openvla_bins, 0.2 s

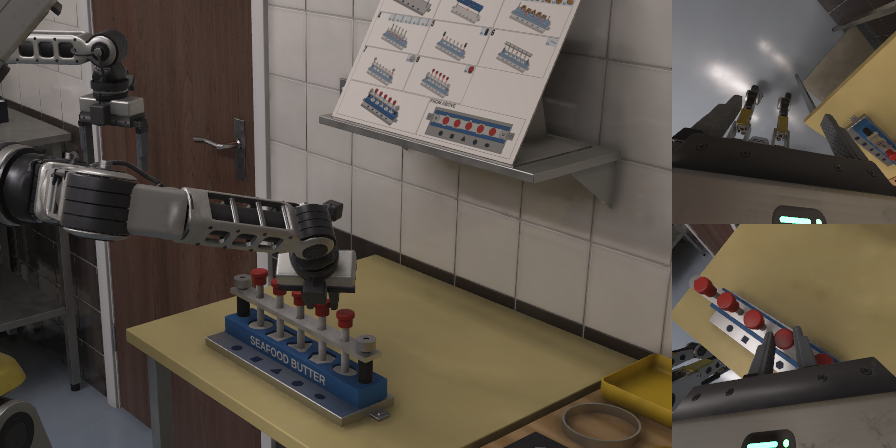R -21 116 1573, 7 51 86, 100 3 -9, 25. L -409 -117 1920, 0 95 32, 91 14 -40, 110. Base. Camera 757, 0 -95 -32

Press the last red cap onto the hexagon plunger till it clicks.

128 129 128 128 128 128 0 128 128 128 128 128 128 255 128 128 128
